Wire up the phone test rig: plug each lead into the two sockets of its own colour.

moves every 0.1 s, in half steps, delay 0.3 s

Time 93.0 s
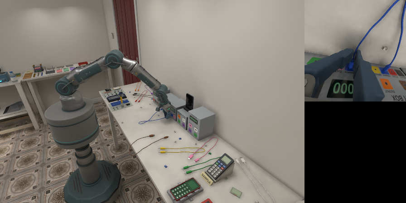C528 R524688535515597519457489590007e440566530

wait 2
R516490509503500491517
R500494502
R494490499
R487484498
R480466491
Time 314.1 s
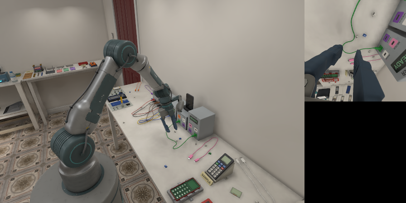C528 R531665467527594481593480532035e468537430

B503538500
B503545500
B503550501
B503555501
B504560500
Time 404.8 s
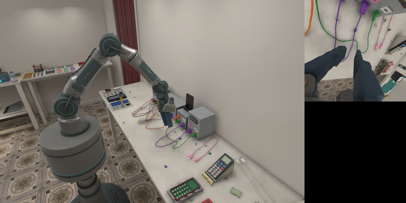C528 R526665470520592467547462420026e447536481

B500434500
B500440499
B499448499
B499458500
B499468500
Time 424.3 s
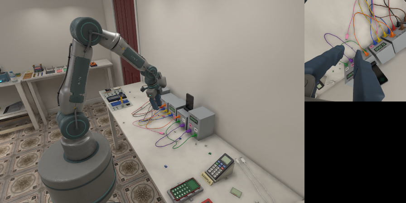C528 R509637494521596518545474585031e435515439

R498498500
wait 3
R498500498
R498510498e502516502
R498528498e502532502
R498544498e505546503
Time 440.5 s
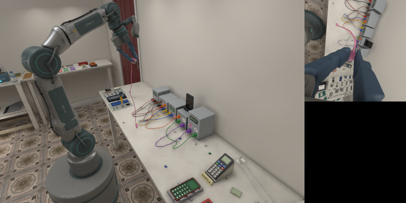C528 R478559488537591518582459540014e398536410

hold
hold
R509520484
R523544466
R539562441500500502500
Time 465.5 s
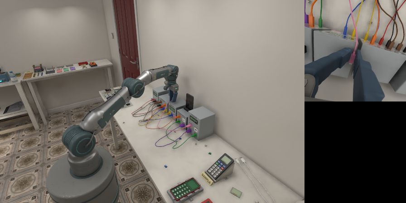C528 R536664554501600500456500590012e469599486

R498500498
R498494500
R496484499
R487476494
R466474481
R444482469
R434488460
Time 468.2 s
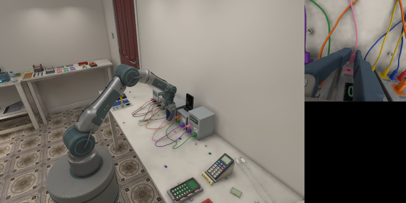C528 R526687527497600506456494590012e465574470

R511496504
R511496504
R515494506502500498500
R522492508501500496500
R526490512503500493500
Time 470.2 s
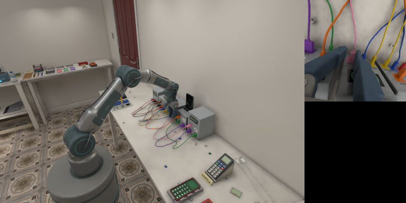C528 R531682529500600507456494590024e465574470

R498402452496468499500
R509414446496464501500
R521428444496462501500
R531438442496460501500
R539450443496460501500
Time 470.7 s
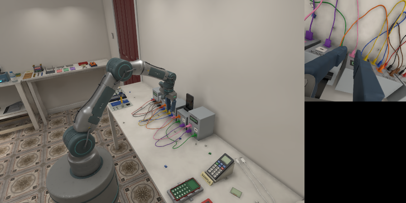C528 R527661521501600505441497580024e457562462

R545458442496460501500
R549466441496462499500
R551470441498462498500
R555476440498462498500
R557480440498460498500
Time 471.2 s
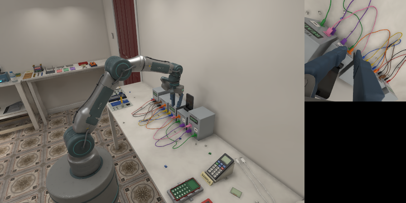C528 R536647507499600502417498556024e459560455

R557488440498460498500
R559494439498460498500
R558502437498462500500
R557506440500464500500
R552506447500468500500
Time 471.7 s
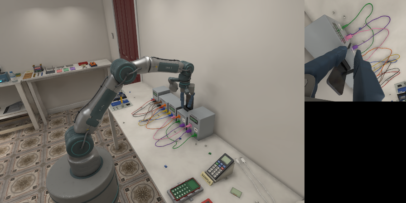C528 R550641493500600501403500524024e465562449

R545504454500472498500
R534504464500476498500
R524502474500482498500
R511500484
R503498495
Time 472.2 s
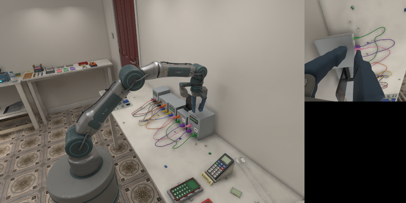C528 R564643478499600500400499494024e475569445

hold
hold
hold
hold
R496498501
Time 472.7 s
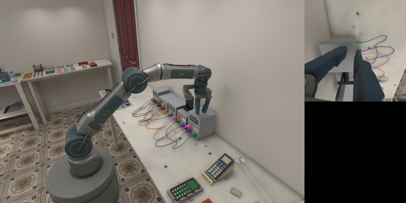C528 R567643475500600500401500487024e477571444

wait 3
B500497500
B500488500
B500474500
B500460500
B500449500
R499498496 B500441500
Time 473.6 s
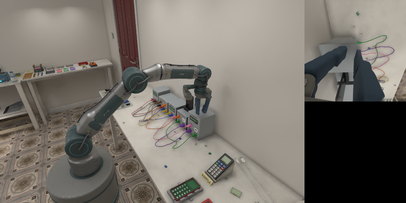C528 R568643474500600500401500487024e478571442

B500435500
B500432500
B500433500
B499438500
B499445499
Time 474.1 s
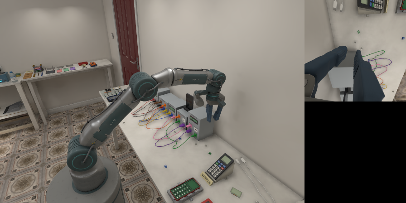C528 R580643451500600500401500487024e490571420

B500455499
B500468500
B500482500
hold
hold
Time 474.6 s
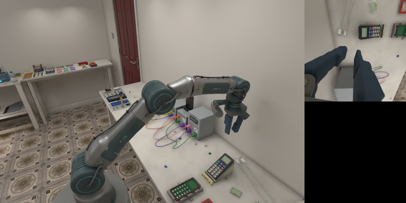C528 R595643425500600500401500487024e505571394

hold
hold
hold
hold
hold
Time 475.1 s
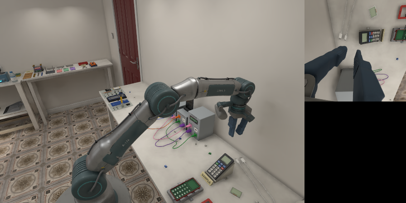C528 R597643421500600500401500487024e507571390

R506522499
R516550499
R526580500
R529588501
R528596499
R526594500
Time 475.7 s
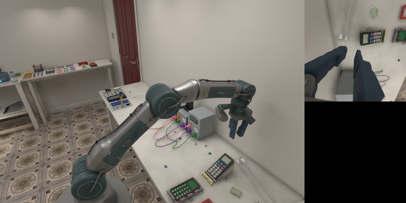C528 R599648421500600500401500487024e509573391

R522588498
R516576499
R512560498
R508544499
R504524499
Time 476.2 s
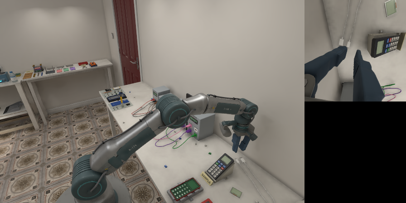C528 R605670421499600500401499487024e518586392

hold
hold
hold
R496496501
R498500502
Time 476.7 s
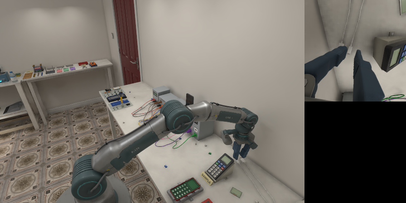C528 R608682421500600500401500487024e521592393

R512514508500498500500
R527530516
R527538514
R515530508
R504518501
R500512500
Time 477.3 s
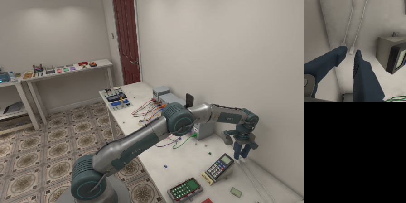C528 R611685422500600500401500486024e523597394

R498508498
R498504498
R496504499
hold
hold
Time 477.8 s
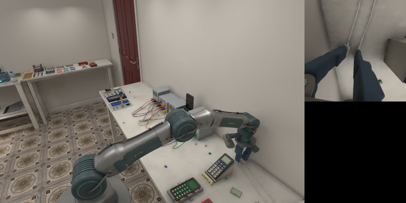C528 R614691423500600500401500486024e525604395

R488502512500486500503
R480502526500470500500
R470502536500460500500
R467502534500460500500
R462502529500460500500
R461502523500460500500
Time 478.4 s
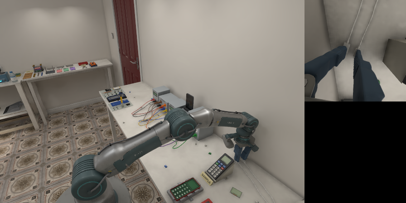C528 R612691425500600500403500477027e525603396

R458502517500460500500
R456502514500460500500
R451502510500460500500
R448502507500460502500
R447494501500460500500
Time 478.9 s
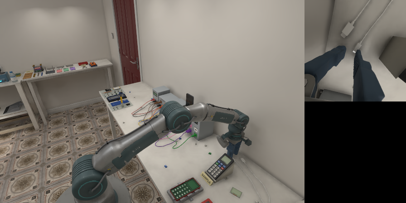C528 R605691431500600500416500445027e520595399

R445494497500464500500
R447494497500468500500
R457498495500474502500
R473496496
R489494498500494500500
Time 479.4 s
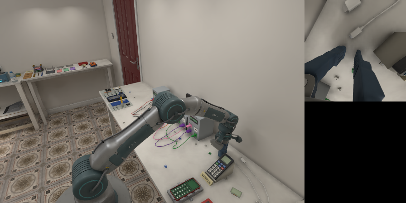C528 R592691433501600500440500420027e513584399

R498482500
R500474498496500503500
R501466494482504511500
R506468489463508521500
R508478488454510526500
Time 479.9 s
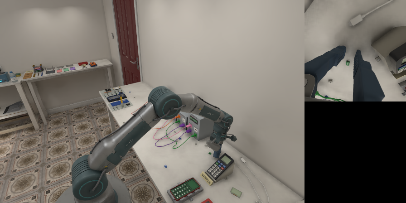C528 R587690432500600500451500413027e510579399

R508488486454510528500
R502494487469506520500
hold
R495494497496500501500
hold
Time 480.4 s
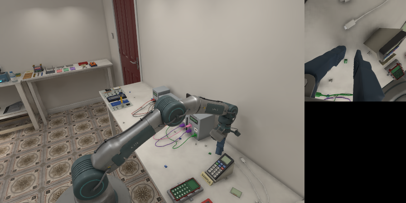C528 R589684430483595474448469420027e517596407

hold
R498496498
R496484499e504498501
R496468499e504482501
R498452498e504470501
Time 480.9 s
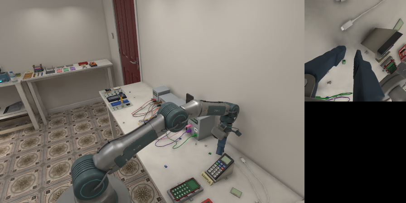C528 R589684430479592468449462423027e519603409

R498442498e504466501
R498446498e504468501
R498452498e505470503
R498458498e505472503
R498456498e505470503
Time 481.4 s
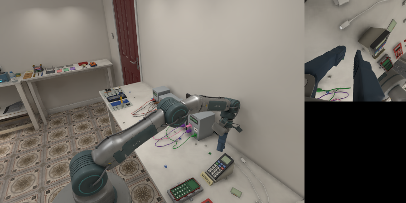C528 R589676430479592468449462423027e519595408

R496456499e505470503
R496456499e505470503
R496454499e505470503
R498456498e505472503
R498466498e507476503
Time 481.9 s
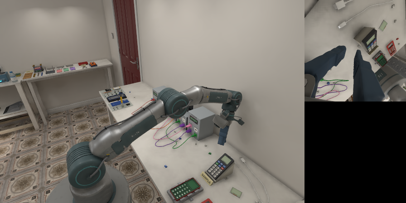C528 R589664430479592468449462423027e519584408

R498482498e507490503
hold
hold
hold
hold
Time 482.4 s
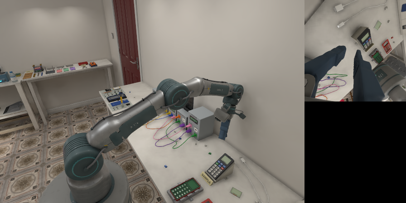C528 R589656430479592468449462423027e519575409

hold
R492496499504522497500
R488496500508544497500
R488496500511564496500
R490496504513574494500
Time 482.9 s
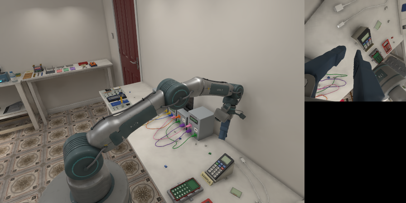C528 R589656430479592468449462423027e519575408

R499496506513582492500
R506498509512584490500
R512502510510586488500
R512502510508586488500
R512500510506586489500
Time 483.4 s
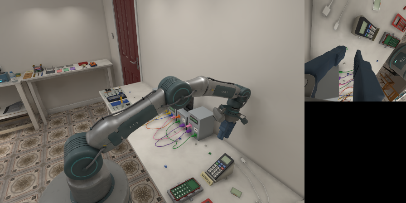C528 R587656431472595489414470458027e520569402

R514502510504588489500
R515502508504588489500
R515504506503586491500
R513504504503586493500
R513506504501586496500
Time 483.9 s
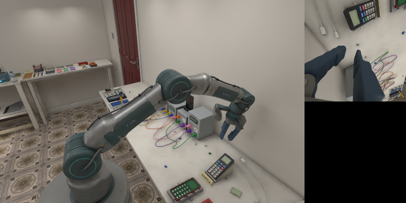C528 R591657433483598512406480528027e517560395

R513504504503588495500
R513506502504588497500
R511506502506588497500
R510508500506586497500
R510508500508586497500
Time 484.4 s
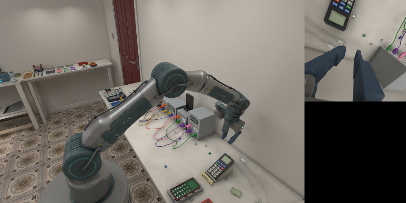C528 R595659434500598520443484581027e513553393

R510508498510586496500
R510508498511584494500
R508508499511580492500
R506508497509576492500
R506506497509570492500
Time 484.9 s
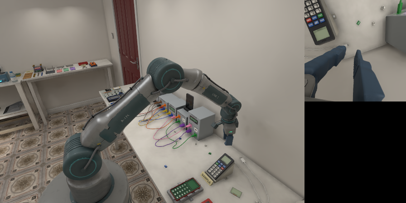C528 R598662434519597518521478595027e510549394

R508506497509564490500
R506504497506560489500
R503506495504558489500
R503506495504556489500
R507520493503548491500
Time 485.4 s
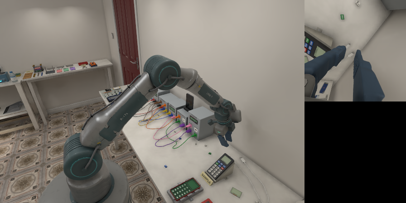C528 R601665434534594509571468562027e508548397

R512534488503540493500
R513556484501524496500
R513566484
R509564482
R508548486
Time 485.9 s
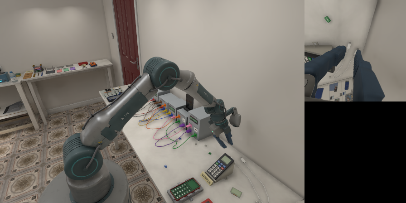C528 R603669432542591495588461526027e508551402

R503526491
hold
hold
hold
hold
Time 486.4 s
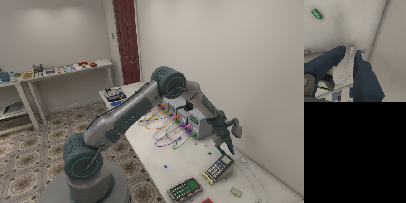C528 R606683429543590493589460522027e514560403

hold
hold
R500498498
hold
hold
R498496498
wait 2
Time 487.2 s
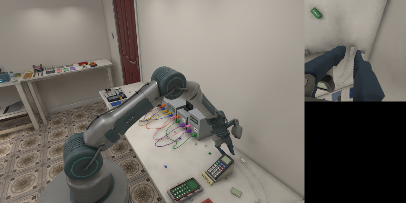C528 R606683429543590493589459522027e514560403

R506516501504498501486
R515534504509496503500
R514540500509496503500
R510526498
R504516497
R502514498
R502516500
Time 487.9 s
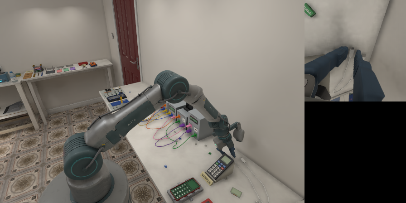C528 R608689429541591498589460522013e517565402

R500514500
hold
R502514500
hold
hold
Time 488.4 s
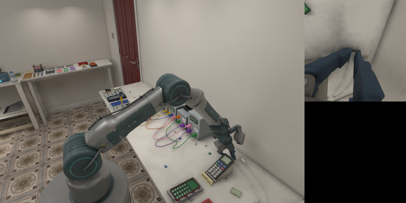C528 R609692429541591499589460522012e519568402

R502514500499500496497
hold
hold
R502512500498502498497
hold
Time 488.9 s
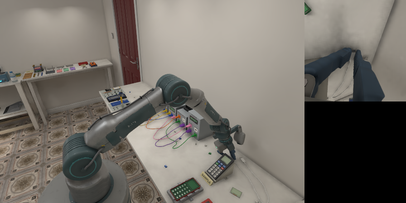C528 R609692429541591499589460523011e519568402

hold
R500512500500500500500
hold
R500506500
R500494498
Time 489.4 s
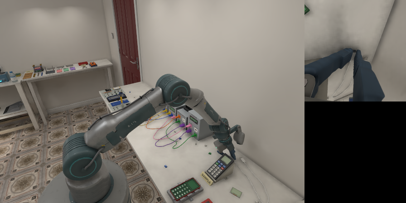C528 R609692429542591498589459522009e519568403

R500478498
R500466498
R500462500500500500505
hold
hold
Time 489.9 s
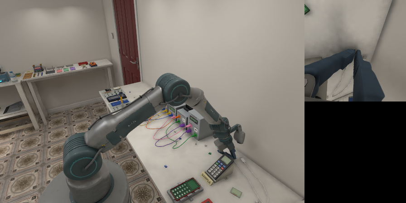C528 R609691429542591498589460522004e518567402

hold
R484486501500500500518
R474476502500502498500
R476476504
hold
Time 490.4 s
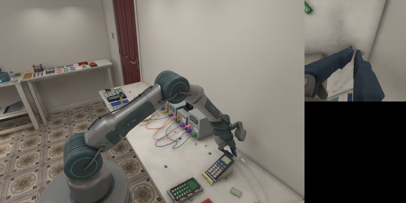C528 R610687429541591498589460522007e517564402

hold
hold
hold
R506516497500508500488
R513532496500514500500
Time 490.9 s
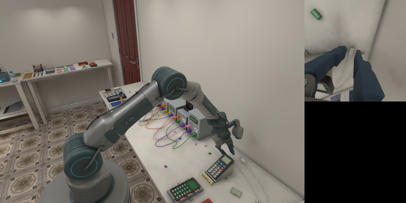C528 R606684429542591498589459522025e515560402

R513538496
R510526496500504500500
R505518495
R503516495
R502514498
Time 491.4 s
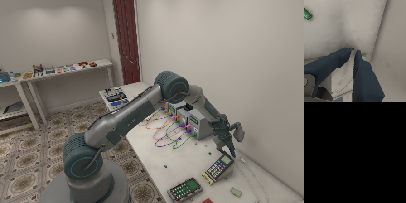C528 R608689429541591495590460516013e517565403

R500516500
R502516500
R502516500
hold
hold
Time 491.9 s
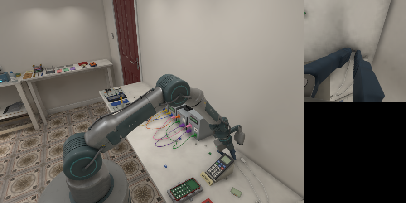C528 R609692428541591495590460516012e519568403

R502516500500500498497
hold
hold
R502514498499502496497
hold
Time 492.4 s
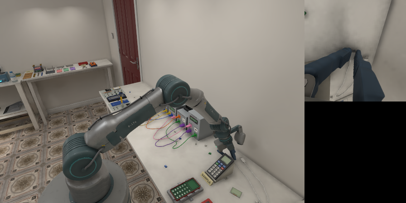C528 R609692428540591496591461516011e519569403

hold
hold
R502514500498500500500
R502506500
R502494500
R502478498
